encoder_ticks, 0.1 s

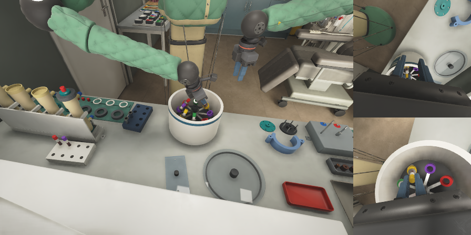R joints 73 40 -108 114 -90 48 -33, 553 -15 927, -25 44 -86, 96 23 -16, 15. L joints 81 48 -105 132 70 -78 5, 522 139 1035, 0 0 -100, 99 14 0, 32. Torso joints 882. Base. Camera 1141 -198 1429, -69 7 -72, 9 100 1
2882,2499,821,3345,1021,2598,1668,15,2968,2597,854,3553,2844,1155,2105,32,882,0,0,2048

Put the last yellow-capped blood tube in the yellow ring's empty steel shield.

2866,2483,815,3335,999,2586,1681,0,2968,2598,854,3554,2845,1155,2105,32,881,0,0,2048
